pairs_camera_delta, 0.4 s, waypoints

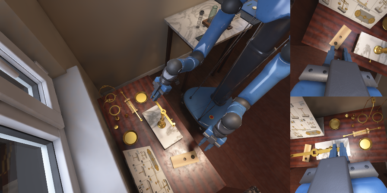R 52 8 838, -41 69 60, -52 -71 47, 11. L 321 270 788, -31 72 61, -67 -63 40, 27. Base. Camera 1054, -6 -48 -88

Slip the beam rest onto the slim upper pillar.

R: position x=+1 y=+9 z=+16 rotation rx=+0.0 ry=+0.6 rz=+0.3 grip=-11 | L: position x=-1 y=+0 z=+0
